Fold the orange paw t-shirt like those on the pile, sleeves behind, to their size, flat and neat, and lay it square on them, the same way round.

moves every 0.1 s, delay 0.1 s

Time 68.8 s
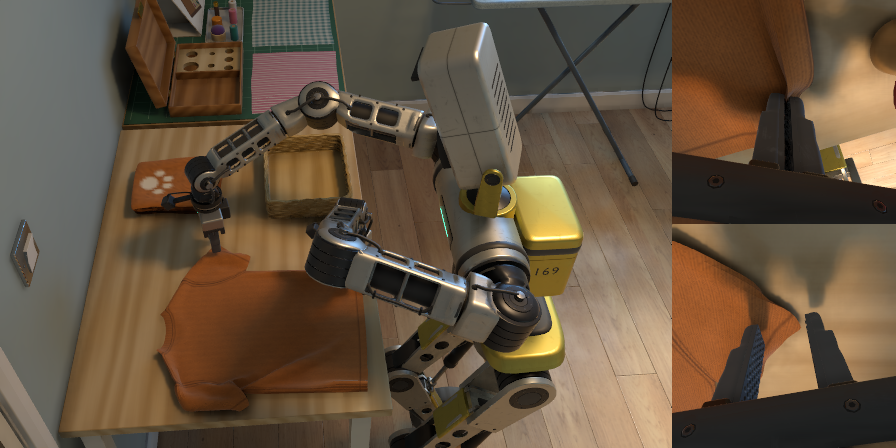C546 R429810532500600500470500595034e490731562 L507815509501600500550500586003e499723447

R503505494499503500500
R502507496
R502508497500501500500
R501505498500501500500
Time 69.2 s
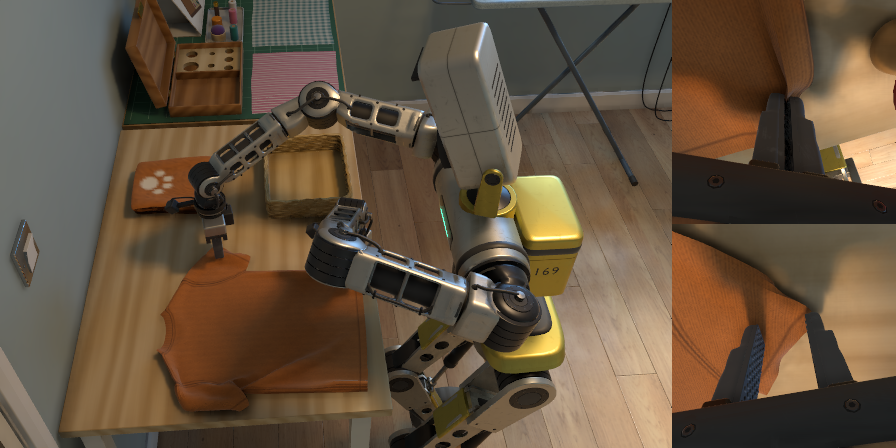C546 R430812530500600500474500597034e490731562 L507815509501600500550500586003e499723447

hold
R500501500
hold
hold
R500500500
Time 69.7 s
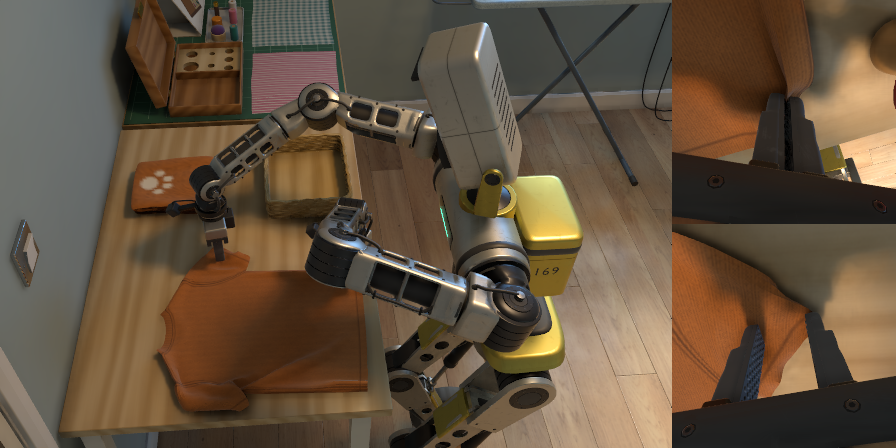C546 R431814529500600500475500597034e489732561 L507815509501600500550500586003e499723447

R500502500
R500505500
R500506500
R500502500
hold
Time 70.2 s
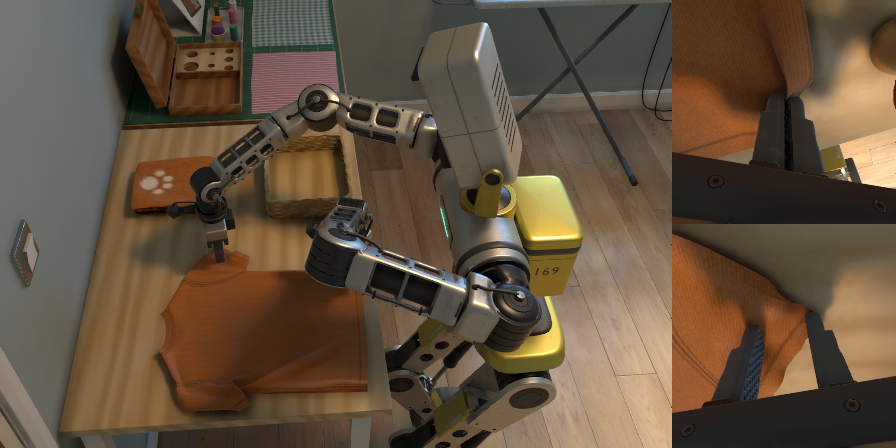C546 R431815529500600500475500597034e489733561 L507815509500600500550500586003e499723447

R500502500
R500503500
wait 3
R500503499500500500493
R500503498
R501503497500500499495
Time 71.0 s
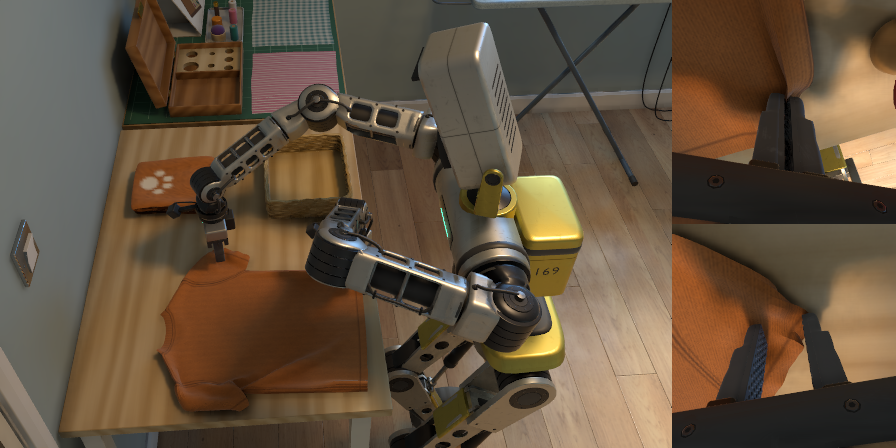C546 R431815529500600500475500597027e489733561 L507815509500600500550500586003e499723447

R501503496
R501503497500500500494
R501503497
R501503497500500500495
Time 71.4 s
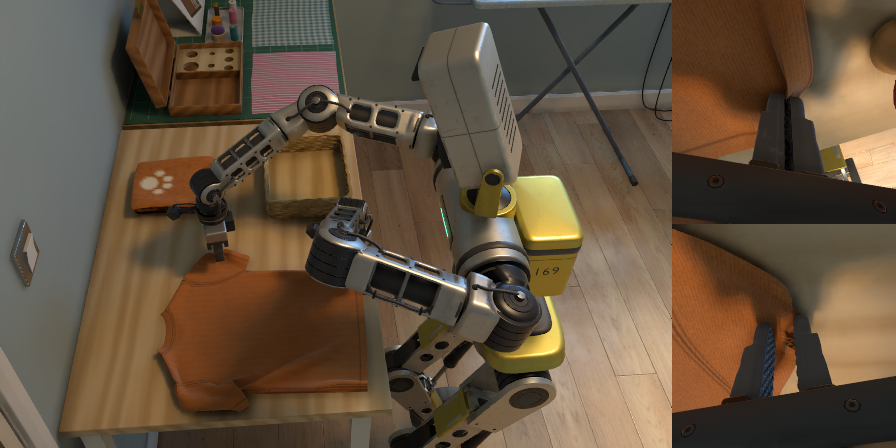C546 R431815528500600500475500597016e489733560 L507815509500600500550500586003e499723447

R502503496
R502503496500500499494
R501504496500500499494
R501504497
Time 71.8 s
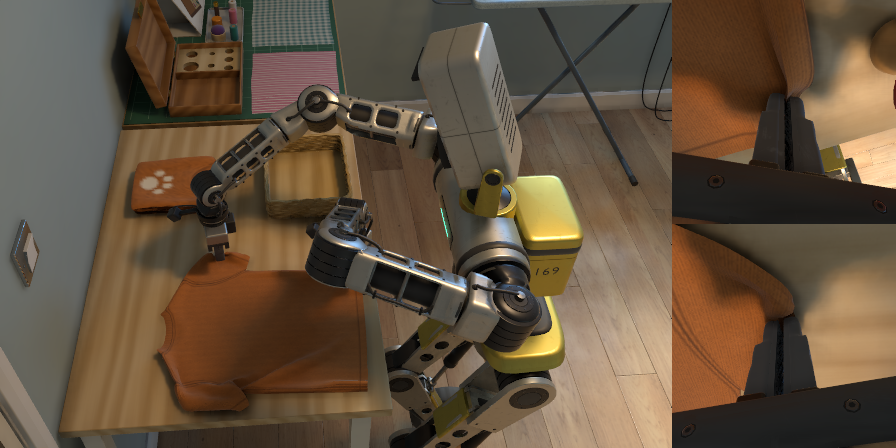C546 R431815527500600500475500597003e489732560 L507815509500600500550500586003e499723447

hold
hold
R501503499
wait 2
R500499499500500501500 L500501499501498500500
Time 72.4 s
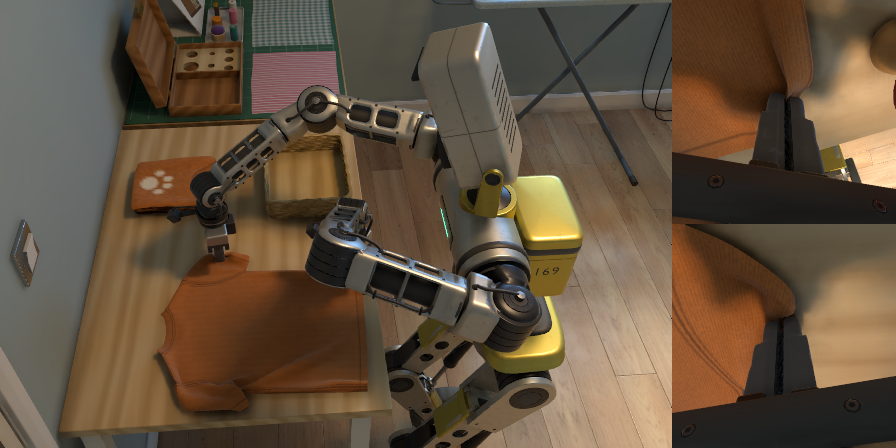C546 R431815526500600500475500597003e489732559 L507815509500600500550500586003e499723447

R500495499501500502500 L500500499502496500500
R500492499501500502500 L499498499502496501500
R500489499502501502500 L500496499502495501500
R500488498502501503500 L500495499503495500500
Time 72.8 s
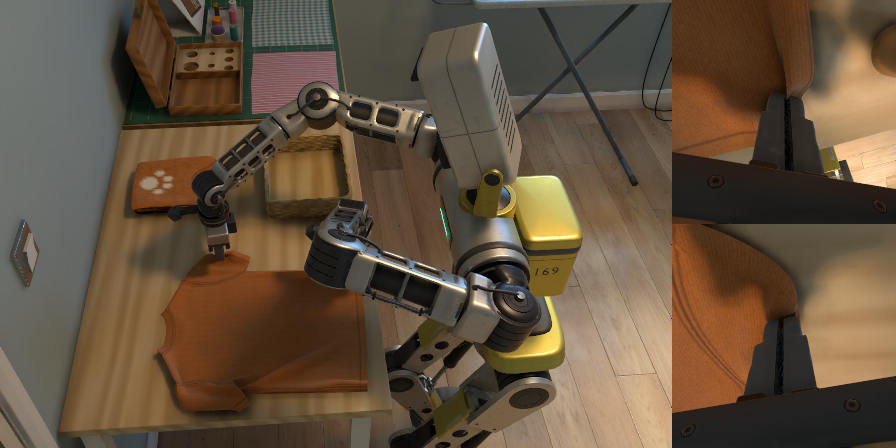C546 R432812526498600502475498597003e489730560 L506814509499600503546498589002e499723446

R500487496502501503500 L500495499503495500500
R500486496502501503500e501495503 L500495499503494500500
R500486494503501503500 L500495498504494500500
R501487493503501503500 L500495498504494500500
